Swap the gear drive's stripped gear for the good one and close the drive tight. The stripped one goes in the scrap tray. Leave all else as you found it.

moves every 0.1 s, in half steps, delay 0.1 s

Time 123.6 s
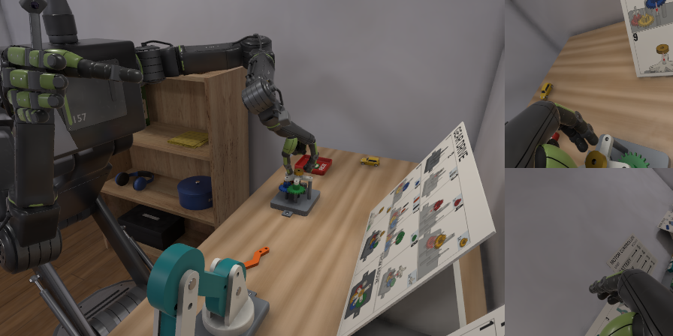C525 R460517341596503473475478406096t515488623i521606624m504606625r487607622l472604602e398595374 L528599455500600499415500447035t515478625i524428626m506428625r490460566l479461559e501535514

L496500498501398503500e499464408
L498498499502404501500e493462419
L498496499500418500500e493476434
L500498500500434500500
L499500502500454500500e496502471
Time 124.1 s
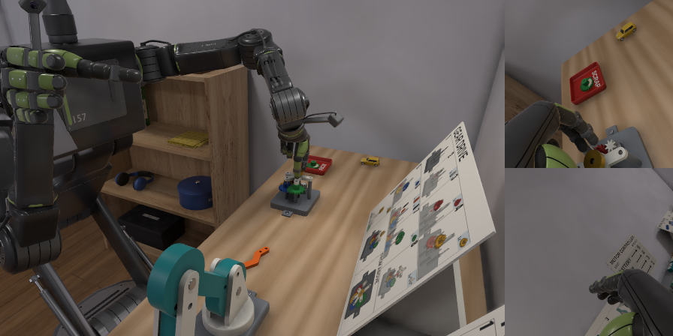C525 R460517341596503473475478406096t515488623i521606624m504606625r487607622l472604602e398595374 L528599454500600500485500401035t515478625i524428626m506428625r490460566l479461559e500528496

L499500502500472500500
L497498501500488500500
hold
hold
hold
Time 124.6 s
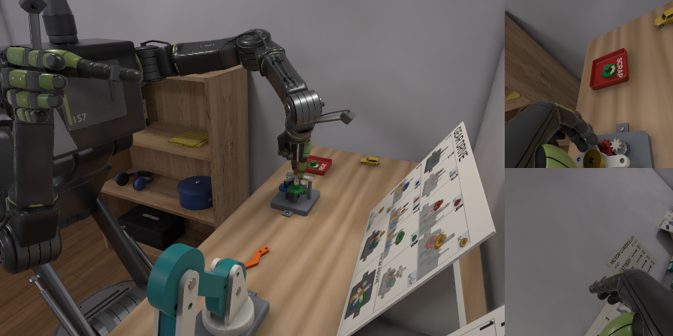C525 R460517341596503473475478406096t515488623i521606624m504606625r487607622l472604602e398595374 L528600454500600500503500400035t515478625i524428626m506428625r490460566l479461559e499528494

Lt500489500i500512500m500510500
Lt500495499i500504499m500502499
Lt501481495i499510497m500509497r500499498l500500498
Lt500496500i500502499m500505500r500499500l500500501
Lt500504501i500498501m500502502l500500501
Lt501489497i499505499m500504499r500500499l501500500
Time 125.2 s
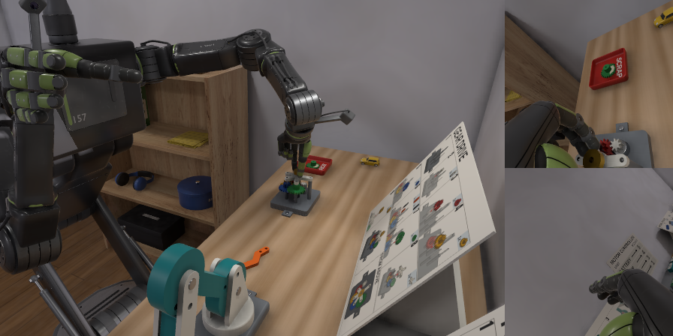C525 R460517341596503473475478406096t515488623i521606624m504606625r487607622l472604602e398595374 L528600454500600500503500400020t515470624i524436625m506435625r490459565l479461559e499528494

Lt503471488i498514495m499511494r500500497l500500497
Lt503471488i498514495m499512494l501500497
L499498502500504500500t503471488i498515495m499514494r500500497l501500497
L499496502500514500500r500500497
L499496502500528500500i498515495l500500498
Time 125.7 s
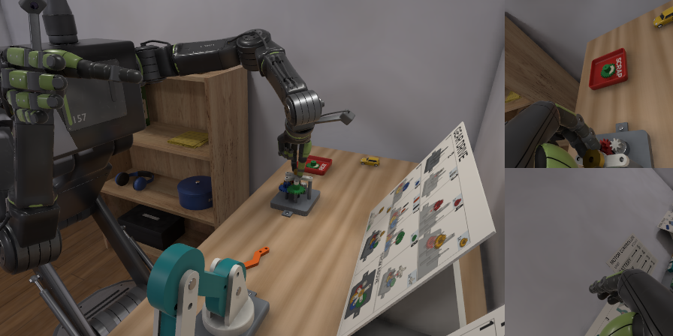C525 R460517341596503473475478406096t515488623i521606624m504606625r487607622l472604602e398595374 L528600454500600500500500400016t516468623i524437625m505436624r490460562l479461556e499528494

L499498502501542498500r500500497l500500498e498482513
L498498504499560497500
L498496504500576500500r500499497l500499498
L498496504500586500500t503467485i497516494m501515494l500499498
L498498504500592500500t504463482i497518493m501516493r500499498e498478559
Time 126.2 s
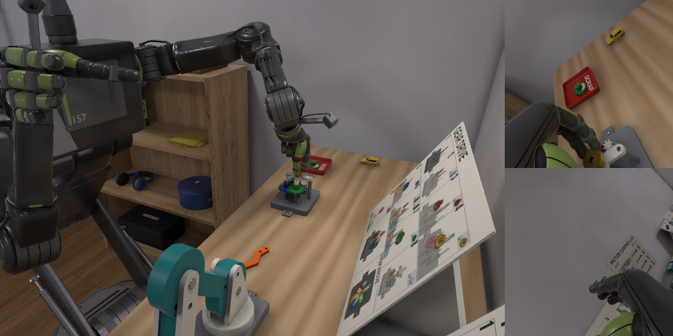C525 R460517341596503473475478406096t515488623i521606624m504606625r487607622l472604602e398595374 L527600454500600500449500414016t516468624i524438625m505437624r490459558l479460553e499523503

L498498504500596500500t505460478i496520491m500518491r500499498l500499499
L498498504500598500500t504461479i496519492l500499499
L498498504500598500500t504463481m499517492r499499499e491514596
L499498506500596500500t504464482m500516492r499499499
L499498506500598500500t503466483i498519493m501516493e480534599
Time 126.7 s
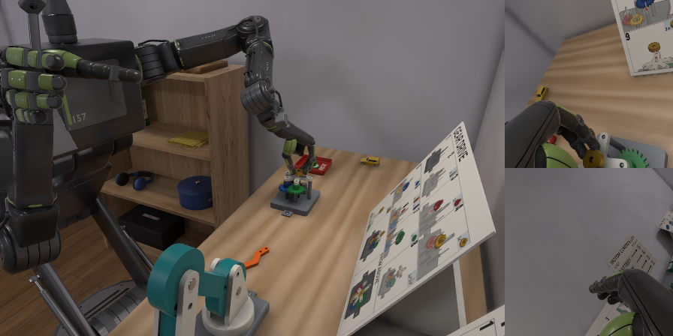C525 R460517341596503474475478406096t515488623i521606624m504606625r487607622l472604602e398595374 L527600454499600500401499487015t516467623i523437625m504437624r490458556l478459551e497523526

L500498504500596500500t503467484i498518493m501515493r500499500
L500498504498592499500t502468485m501514494
L498498504498584499500t502469486i496516494m500513494
L498498504500578500500t501471487
L498498504500570500500t502472488m500513494e488496519
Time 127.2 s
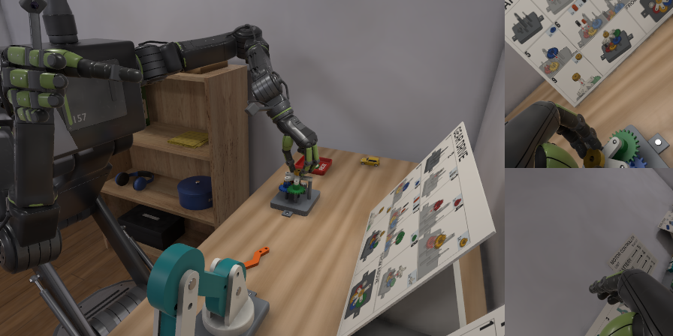C525 R460517341596503474475478406096t515488623i521606624m504606625r487607622l472604602e398595374 L527600455500600500425500566015t516467623i524437625m505437625r490457556l478459551e492529544

L499498502500564500500
L501498503499562502500t502471487m501514494e501514503
L501498503499562502500e505542503
L499498502500564500500e508554497
L499498502500566500500t503469486i497518493e512548486
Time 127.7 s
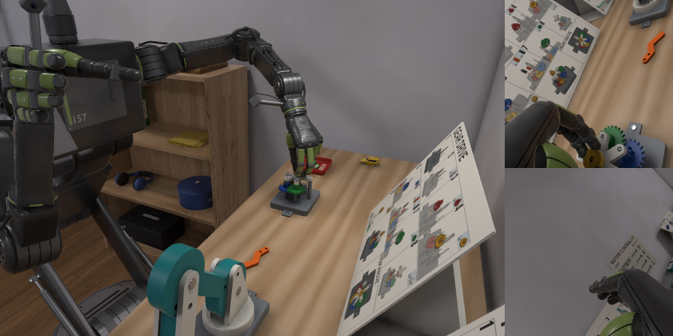C525 R460517341596503474475478406096t515488623i521606624m504606625r487607622l472604602e398595374 L527600455501600500476500597016t515467623i524437625m506436625r490457556l478459551e492535545

L499498502499574502500
L499498502501586503500
L499498502501594503500
L499498502499598502500t503471486
L497496501500596500500
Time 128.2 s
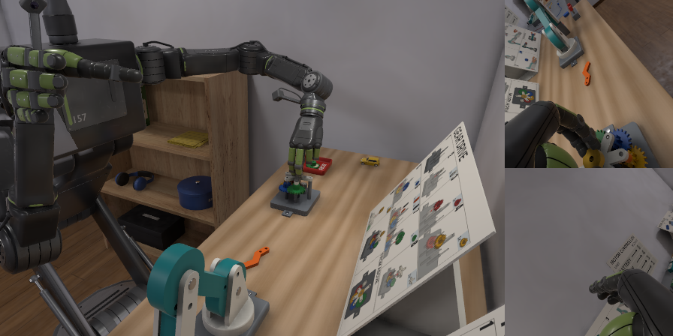C525 R460517341596503473475478406096t515488623i521606624m504606625r487607622l472604602e398595374 L528600455500600500551500586015t514467623i524437625m506435625r490457556l478459551e498542530

L497496501501592498500
L497496501503582499500t504474489i497516494m500514494e517496406
L497496501502568501500t503479492i497513495m500511495
L497496501502550501500t504478492e501492443
L497496501501536498500
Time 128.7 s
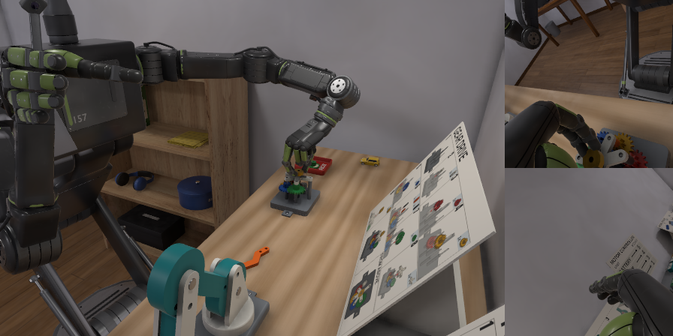C525 R460517341596503473475478406096t515488623i521606624m504606625r487607622l472604602e398595374 L528600455499600499596501529016t514468623i524438625m506436625r490457556l478459551e501542510

L497496501501520498500t504476491
Lt504475490i498514495m500512495
L496496503500502500500t505469486i498517494m500515494
Lt506464482i497519492m500517492
Lt507462481i496520492m499518492
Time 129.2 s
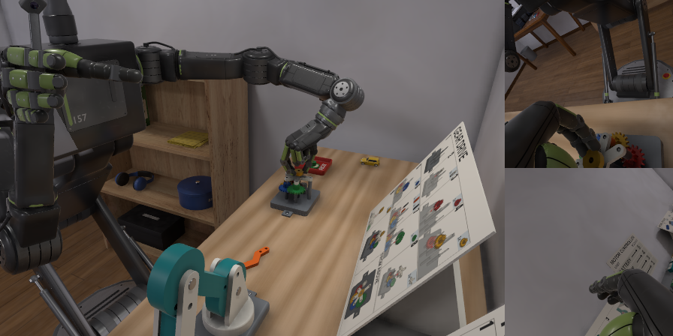C525 R460517341596503473475478406096t515488623i521606624m504606625r487607622l472604602e398595374 L528600455500600499599500516016t513468624i524439625m506436625r490457556l478459551e501541507

Lt503480493i498509497m499509497
L497494501t501500500i501500500m500499500
L497494501500490500500t501503500i501497500m501497500
L497494501500478500500t501504500i500496500m501496500
L497494501500462500500t501509500i500492500m501493500r500501502l500501501
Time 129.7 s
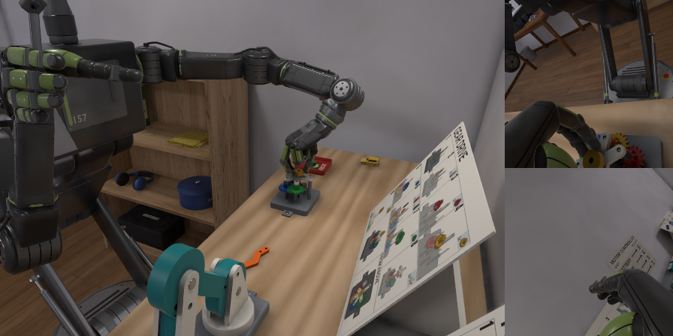C525 R460517341596503473475478406096t515488623i521606624m504606625r487607622l472604602e398595374 L528600455500600500598500521021t513470624i524436625m506433625r490457556l478459551e501541509

L497496501500446500500t501508500i500492500m500493500r500503504l501503503
L497496501500426500500i500495500m500497500r500502506l501502505e492494574
L497496501498408499500r500501504
L496496500498400499500l500500502
L496496500498396499500m500501500r500500502l500500502e469490594
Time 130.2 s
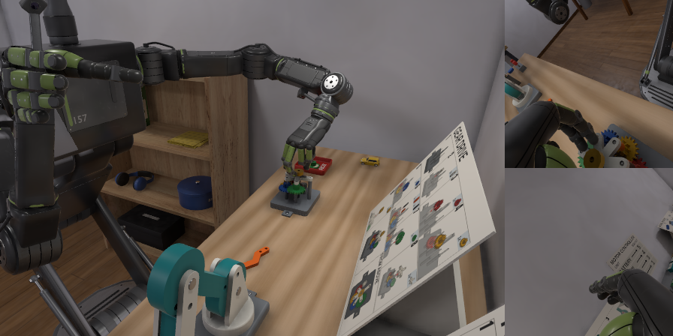C525 R460517341596503474475478406096t515488623i521606624m504606625r487607622l472604602e398595374 L528599456500600501566499576036t514478624i524428625m506427625r490460562l479461556e498541530

L496498500498402499500r500500502
L496496498498410499500r500500502e473478560
L496498498498418499500r500500502l501500502
L496496498498426499500r500500502e483478530
L496498500498432499500
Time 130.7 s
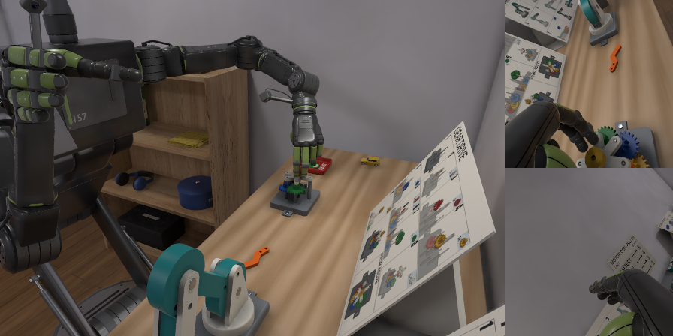C525 R460517341596503473475478406096t515488623i521606624m504606625r487607622l472604602e398595374 L528599456500600501487499599036t514479624i524428625m506428625r490460565l479461559e492535545

L496498498500432500500
L495498497499430502500
L497498496498430499500
L499496497498426499500
L499496497500418500500
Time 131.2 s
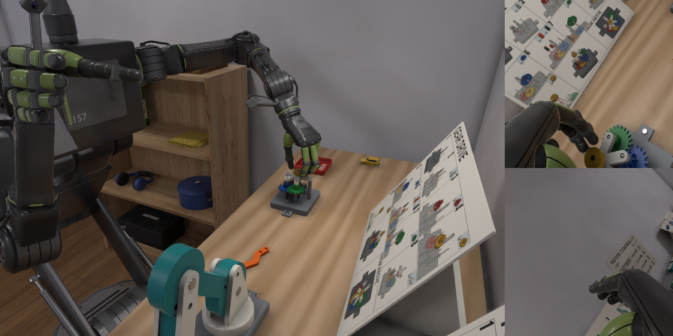C525 R460517341596503473475478406096t515488623i521606624m504606625r487607622l472604602e398595374 L527599455500600500430500572036t514479624i524428625m506428625r490460566l479461559e492533545

L498498499500410500500
L499496497501404498500
L499498497500400500500
L499498497500398500500e529500405
L496498498502396501500
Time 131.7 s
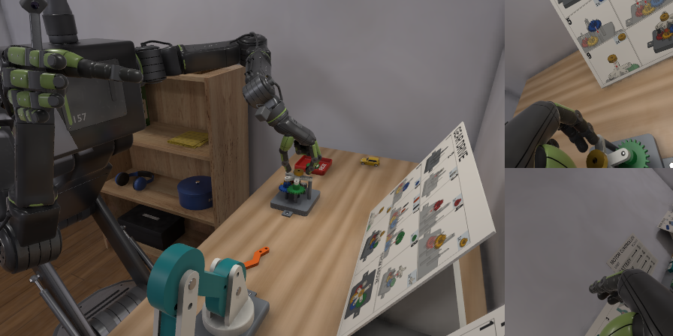C525 R460517341596503473475478406096t515488623i521606624m504606625r487607622l472604602e398595374 L528599455500600499400500493036t514479624i524428625m506428625r490460566l479461559e499534527

L496496498502396501500e517504402
L496500498502396501500e510498407
L498500499502398501500e502474410
L498498499501398503500e496462409
L498498499500410500500e493476432
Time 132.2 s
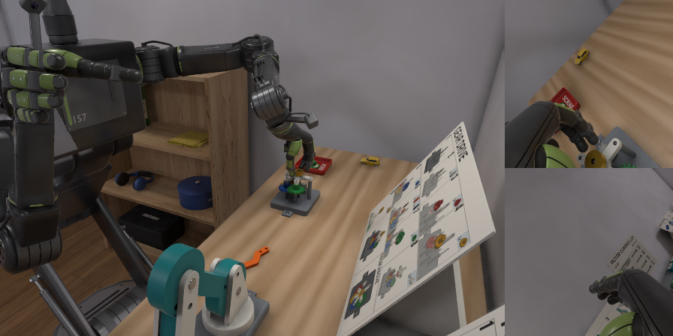C525 R460517341596503473475478406096t515488623i521606624m504606625r487607622l472604602e398595374 L528599455500600500449500414036t514479624i524428625m506428625r490460566l479461559e501530502

L498498499500424500500e493490445
L500500500500444500500
L500498500500464500500
L499500502500482500500
hold
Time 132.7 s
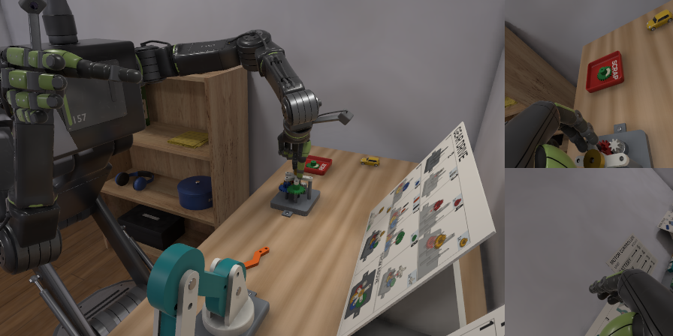C525 R460517341596503473475478406096t515488623i521606624m504606625r487607622l472604602e398595374 L528600454500600500502500400036t514479624i524428625m506428625r490460566l479461559e500530494

L497498501
L497498501500500500500
Lt501497500i499503500m500504500
Lt501490500i499511500m500511500
Lt501490500
Lt500492501i500504500m500505500
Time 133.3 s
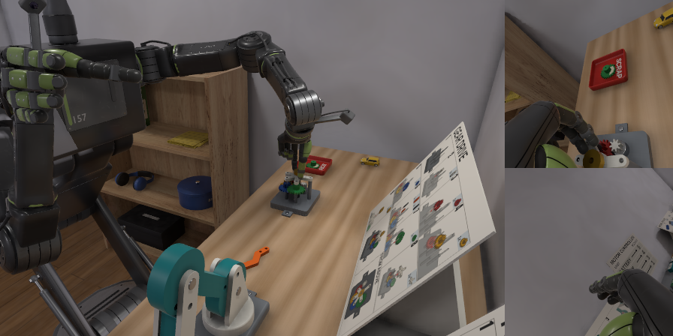C525 R460517341596503473475478406096t515488623i521606624m504606625r487607622l472604602e398595374 L528600454500600500503500400023t515473624i523435625m506434626r490460566l479461559e500530494

Lt500501500i500499500m500499499
Lt501488496i499506498m500508496r500500499l500500499
Lt503472488i498515495m499517493r500500497l500500498
Lt505460479i497522491m499524489l501500497
Lt505462480r500500497
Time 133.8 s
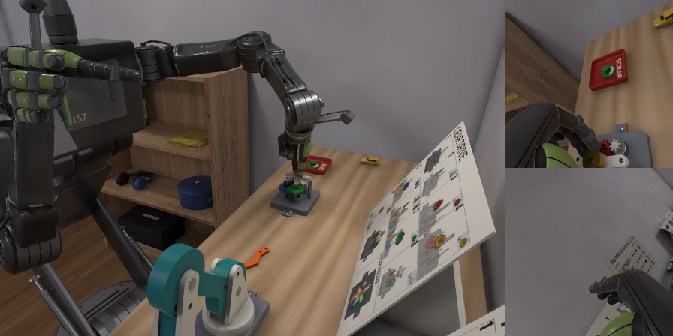C525 R460517341596503473475478406096t515488623i521606624m504606625r487607622l472604602e398595374 L528600454500600500502500400016t516468623i524439625m506436625r490460563l479461557e500530494

L497496501500508500500t504463481i497519492r500500497l501499497
L497496501500520500500t503470487i497515495m498519492e499488502
L497496501498536499500t501474489i497513495m498517493r500500497l500500498
L496498500498550499500t501476491i498512496m498516494l500500498
L495498502500568500500t500479492i498511496m499514494r500499497l500500498
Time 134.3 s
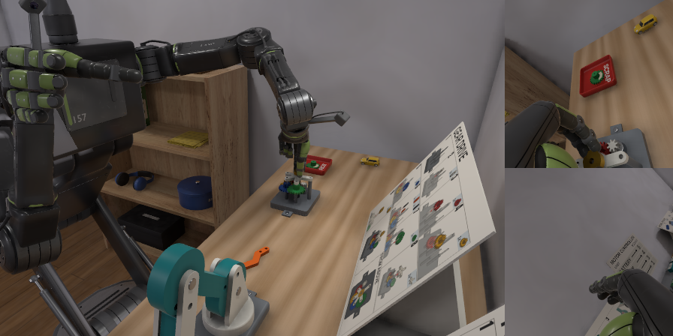C525 R460517341596503473475478406096t515488623i521606624m504606625r487607622l472604602e398595374 L528600454500600500478500403016t517468624i524439625m507437625r490460559l479461554e500527498

L495498502500582500500l500499498
L495498502500590500500t499477491r500499498e498476555
L495498502500596500500t499474489i498513495m499515493r500499498l500499499
L495498502502598501500t500471487i498515494m499516492l500499499
L496498504502598501500t500470486i498516494m499517492r499499499
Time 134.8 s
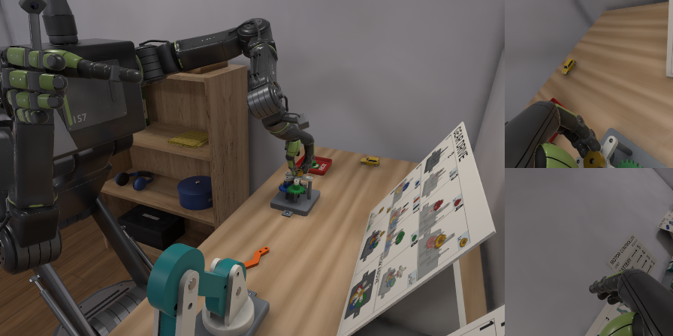C525 R460517341596503474475478406096t515488623i521606624m504606625r487607622l472604602e398595374 L527600454500600500412500452016t518468624i524439625m507437625r490458556l478459551e499522513

L494498504500598500500t500469486m498518492r499499499l500499500
L496498504500598500500
L496500504500598500500t499470487
L495500506500598500500t499472488i497514495m500517492e474534590
L496498507500590500500e474534574
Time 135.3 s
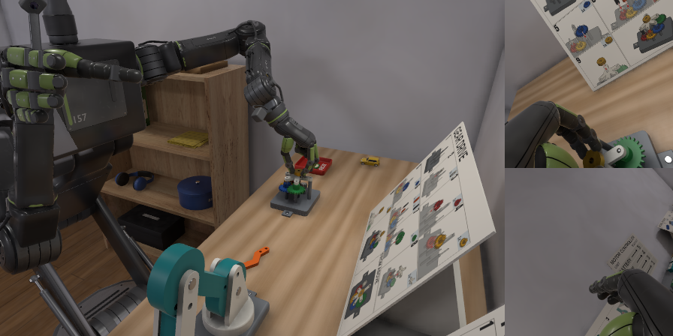C525 R460517341596503474475478406096t515488623i521606624m504606625r487607622l472604602e398595374 L527600454500600500408500539015t518467623i525439625m505437626r490457556l478458551e494527537

L497500505499582502500t498474489m501517492e479518552
L497500505499574502500t498475490i497514495m500516493
L497500505500566500500m500516493
L497500505500562500500t498476490i497513495
L499500506499562502500e500522504
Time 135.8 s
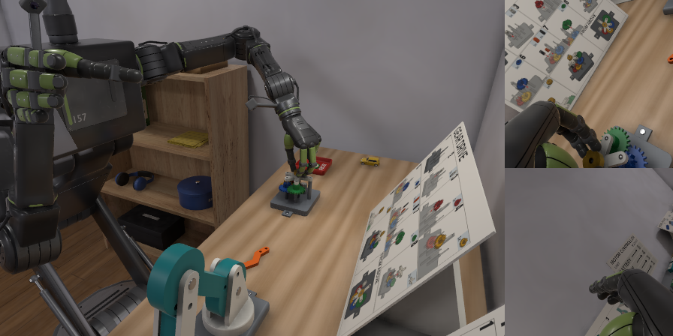C525 R460517341596503473475478406096t515488623i521606624m504606625r487607622l472604602e398595374 L527600455500600500454500589015t516468623i524439625m506436626r490457556l478458551e491530545

L500498504499564502500e504540502
L500498504500566500500e511554492
L500498504500570500500
L500498504500580500500
L500498504500590500500
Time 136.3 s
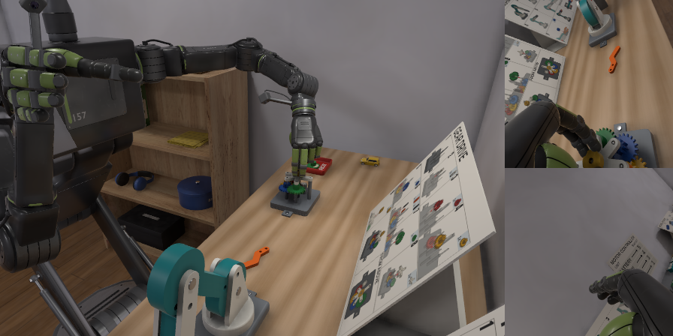C525 R460517341596503474475478406096t515488623i521606624m504606625r487607622l472604602e397595375 L527600455501600500517500599015t516468623i524439625m506436626r490457556l478458551e494539541

L501498503502594501500
L501498503502598501500
L499498502502594501500
L499498502502588501500
L499496502502576501500e514494413
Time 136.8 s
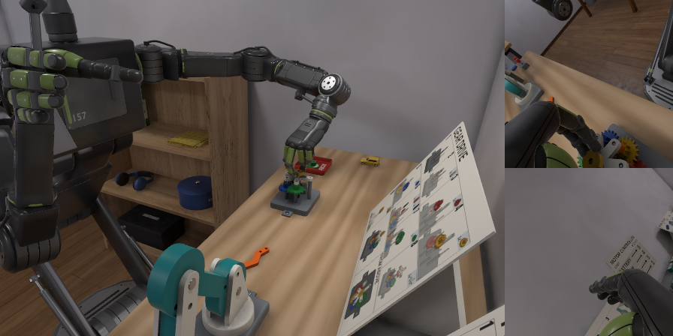C525 R460517341596503473475478406096t515488623i521606624m504606625r487607622l472604602e397595375 L527600455500600499586500551016t515468623i524439625m506436626r490457556l478458551e500543519

L498496499502560501500t501474490m499517492
L498496499502542501500t500478492i498510497m499515494
L497496501500528500500t500482494i499508498m499513495r500499500
Lt500479492i498509497m500514494
Lt500481493i499508497m500513494
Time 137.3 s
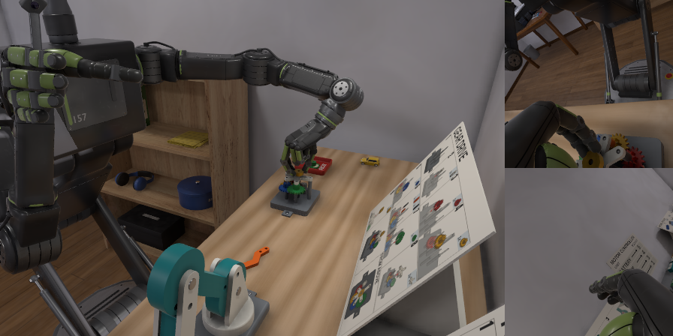C525 R460517341596503473475478406096t515488623i521606624m504606625r487607622l472604602e398595374 L528600455500600499599501517016t515469624i524440625m506436626r490457556l478458551e501543508

Lt500482494i499507498m500512495
Lt500481493i499508497m499513494
Lt500486495i499506498m500509496
Lt500496499i499502499m500503499
L498494499t500501500i500498500m500499500
L498494499500488500500t500503500i500496500m500497500
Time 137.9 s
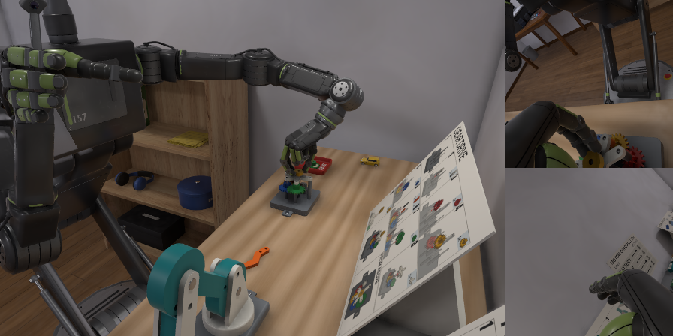C525 R460517341596503473475478406096t515488623i521606624m504606625r487607622l472604602e398595374 L527600455499600499598501517018t515470624i524439625m506436626r490457556l478458551e501543508

L497494501500472500500t500505500i500494500m500495500e499494524
L497496501500452500500t500508500i500490500m500492499r500500503l500500503
L497496501500434500500t500506500i500492500m500495499r500502506l501502505
L496498503500418500500m500498500r500504505l500501503
L496496503500404500500i499499500r500502505l501502504e482490596
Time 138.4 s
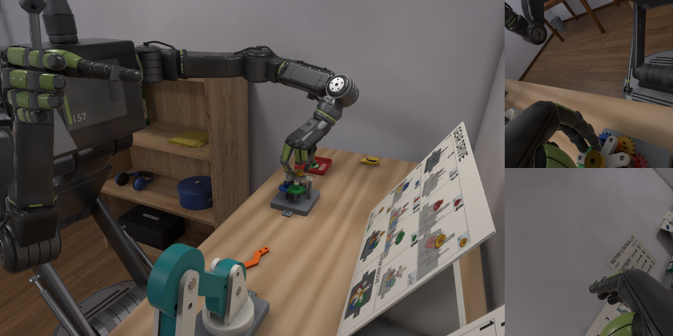C525 R460517341596503474475478406096t515488623i521606624m504606625r487607622l472604602e398595374 L528599455500600500583500556035t515478624i524428625m506428625r490458560l478459555e500542522

L496496503498398499500r500501504
L496496500498400499500t501500501r500499503l501501503
L496496500498408499500r500500502l500500502
L496498498497414501500e475476550
L495498497497420501500
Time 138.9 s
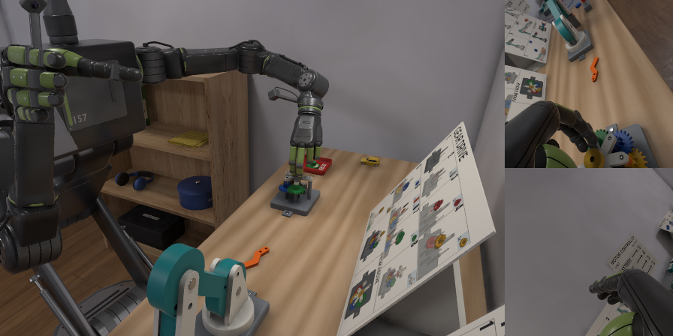C525 R460517341596503474475478406096t515488623i521606624m504606625r487607622l472604602e398595374 L528599456500600500508500600036t515479625i523428625m506428626r490460566l479461559e493538543

L496496498500428500500
L496500500500432500500
L496498498500434500500e497478501
L496498498500434500500
L496496498500432500500
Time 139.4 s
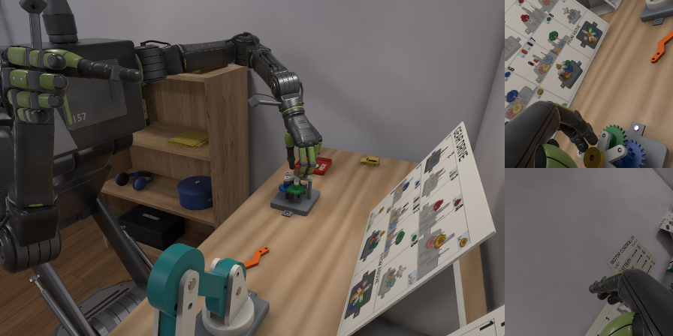C525 R460517341596503473475478406096t515488623i521606624m504606625r487607622l472604602e398595374 L527599456499600500446500584036t515478625i523428625m506428626r490460566l478461559e491533546

L498498499500428500500
L499496497500418500500
L499496497500408500500e527492440
L499496497501400498500
L499498497501398498500e531490410
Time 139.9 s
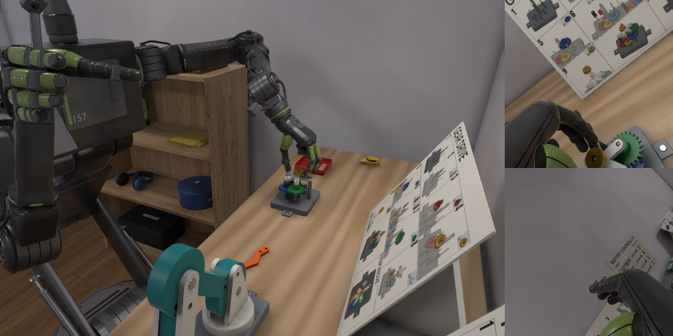C525 R460517341596503473475478406096t515488623i521606624m504606625r487607622l472604602e398595374 L527599455499600499403499524036t515478625i523428625m506428626r490460566l478461559e496532534

L499498497500396500500
L499498497502396501500e521498399
L496498498502398501500
L496498498502396501500e509512409
L498500499501398503500e502494414
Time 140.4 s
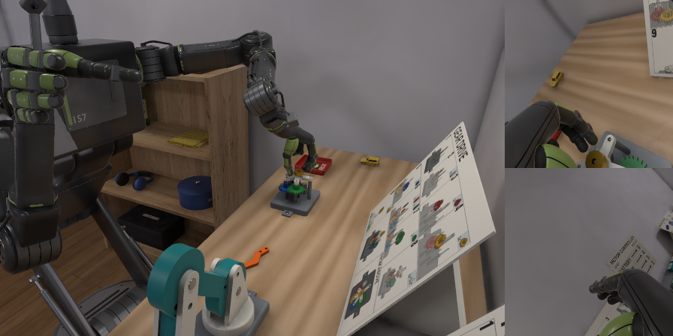C525 R460517341596503473475478406096t515488623i521606624m504606625r487607622l472604602e398595374 L527599455501600499424500435036t515478625i523428625m506428626r490460566l478461559e501532510

L498500499501402503500e495474420
L498498499500414500500e493476434
L498498499500430500500e493490450
L499498502500450500500e495494464
L499500502500470500500
